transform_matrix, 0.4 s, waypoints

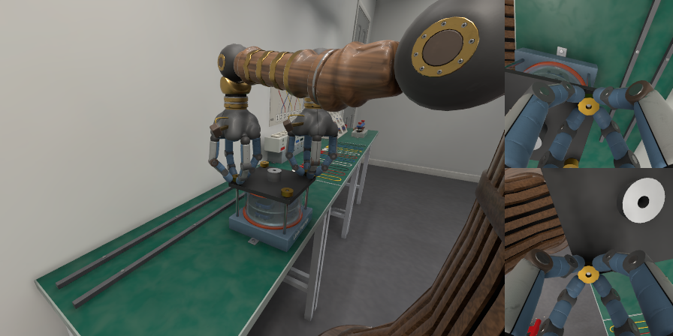R 358 -74 970, -1 0 -100, 50 -87 0, 23, tips 0 -22 178, 21 0 177, 1 21 178, -22 0 177. L 509 79 970, 0 0 -100, 52 85 0, 24, tips 0 22 177, 22 1 178, -1 -22 177, -21 1 178. Camera 155 545 1205, 51 -79 -34, -84 -55 1
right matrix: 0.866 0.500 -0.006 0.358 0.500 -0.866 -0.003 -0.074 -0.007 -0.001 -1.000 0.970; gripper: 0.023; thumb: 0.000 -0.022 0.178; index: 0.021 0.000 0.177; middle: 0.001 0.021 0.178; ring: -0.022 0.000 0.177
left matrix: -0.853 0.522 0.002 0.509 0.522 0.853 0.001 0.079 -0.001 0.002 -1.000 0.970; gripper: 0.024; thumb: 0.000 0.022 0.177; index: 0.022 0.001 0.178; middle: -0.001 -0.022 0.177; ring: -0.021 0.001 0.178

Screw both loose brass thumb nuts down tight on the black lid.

right matrix: 0.968 -0.253 -0.002 0.356 -0.253 -0.968 -0.002 -0.073 -0.002 0.002 -1.000 0.971; gripper: 0.021
left matrix: -0.290 0.957 0.001 0.507 0.957 0.290 0.000 0.079 0.000 0.001 -1.000 0.972; gripper: 0.022; middle: 0.000 -0.021 0.177
